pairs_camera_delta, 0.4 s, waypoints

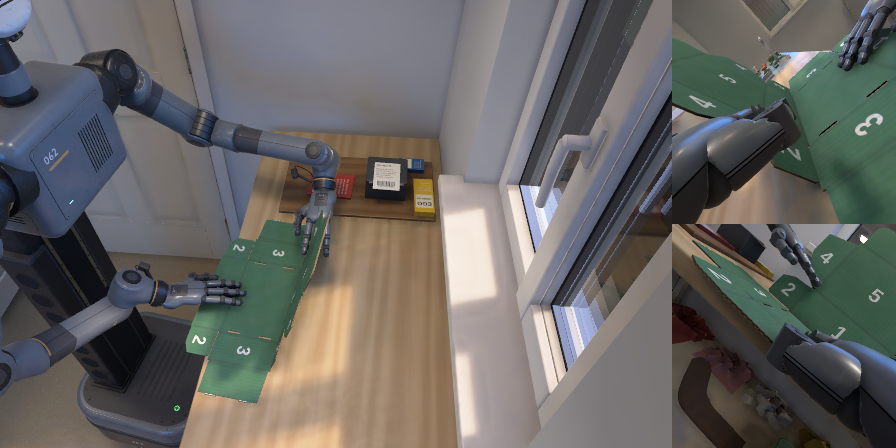R -329 216 1319, 35 59 72, 92 -34 -17, 41, tips 60 90 67, 33 143 96, 6 154 101, -22 144 97. L -49 44 1373, 5 86 51, 13 -51 85, 42, tips 60 -91 68, 34 -148 90, 6 -149 105, -22 -144 97. Base. Camera 1896, 0 -67 -74

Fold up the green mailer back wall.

R: position x=-4 y=+7 z=+7 rotation rx=-0.4 ry=-2.7 rz=+1.7 grip=-14 thumb thumb_x=+0 thumb_y=+0 thumb_z=+1 index index_x=-1 index_y=-4 index_z=+6 middle middle_x=+0 middle_y=-3 middle_z=+4 ring ring_x=+0 ring_y=-3 ring_z=+5 | L: position x=+37 y=-5 z=+2 rotation rx=-0.5 ry=-0.5 rz=-3.6 grip=+1 thumb thumb_x=-1 thumb_y=+0 thumb_z=+0 index index_x=-1 index_y=+5 index_z=+6 middle middle_x=+0 middle_y=-5 middle_z=-5 ring ring_x=+0 ring_y=+0 ring_z=+0 | base forward=+0 left=+0 turn_left=+0.0
